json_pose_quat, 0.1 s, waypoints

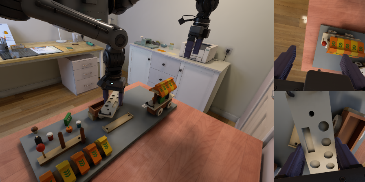R 435 -116 112, 0 0 -100, -86 -52 0, 59. L 603 238 331, 0 0 -100, 0 -100 0, 94. Base. Camera 839 -454 486, -54 67 -51, 74 66 9
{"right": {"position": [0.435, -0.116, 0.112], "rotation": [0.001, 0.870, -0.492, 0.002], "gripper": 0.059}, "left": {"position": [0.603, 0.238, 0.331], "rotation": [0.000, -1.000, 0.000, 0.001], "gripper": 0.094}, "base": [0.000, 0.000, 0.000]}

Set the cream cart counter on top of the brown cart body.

{"right": {"position": [0.425, -0.112, 0.112], "rotation": [0.001, 0.804, -0.595, 0.001], "gripper": 0.049}, "left": {"position": [0.604, 0.238, 0.331]}}
